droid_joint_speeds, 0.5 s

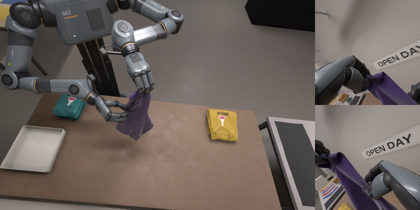R joints 24 43 -44 116 1 -35 126, 605 -13 496, 32 87 -37, 94 -34 1, 2, tips 17 38 122, 24 57 124, 6 57 124, -13 53 121. L joints 63 53 -58 123 15 -82 80, 622 54 626, 53 -2 -85, -85 0 -53, 0, tips 17 -45 120, 25 -58 124, 6 -58 123, -13 -54 121. Torso joints 936. Base. Camera 908 -82 1085, -39 30 -87, 50 86 7

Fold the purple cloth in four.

[0.03, 0.20, -0.09, 0.04, 0.13, 0.01, -0.06, 0.99, 0.000, 0.000, 0.000, 0.000, 0.000, 0.000, 0.000, 0.000, 0.000, 0.000, 0.000, 0.000, 0.00, 0.00, 0.00, 0.00, 0.00, 0.00, 0.00, 1.00, 0.000, 0.000, 0.000, 0.000, 0.000, 0.000, 0.000, 0.000, 0.000, 0.000, 0.000, 0.000, 0.001, 0.000, 0.000, 0.000]
